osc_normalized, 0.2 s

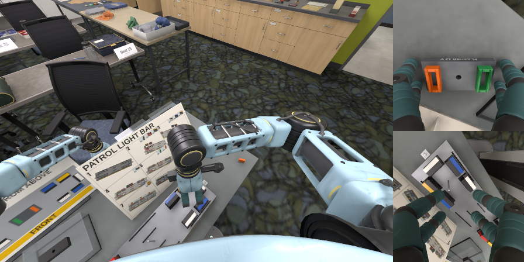R 257 -11 1060, -13 0 -99, -99 -3 13, 39, tips 19 -27 131, 19 28 131, -19 27 131, -19 -28 131. L 508 363 865, 0 -1 -100, 94 -35 0, 112, tips 19 65 131, 19 -66 131, -19 -66 131, -19 65 131. Base. Camera 128 -9 1532, 60 -9 -79, -15 -99 0

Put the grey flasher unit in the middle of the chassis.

[0.000, 0.000, 0.000, 0.000, 0.000, 0.000, 0.31, 0.000, 0.000, 0.000, 0.000, 0.000, 0.000, 0.000, 0.000, 0.000, 0.000, 0.000, 0.000, 0.000, 0.000, 0.000, 0.000, 0.000, 0.000, -0.66, 0.000, -0.077, -0.002, 0.000, 0.073, -0.001, 0.000, 0.073, -0.001, 0.000, -0.064, 0.001, 0.000, 0.000, 0.000]
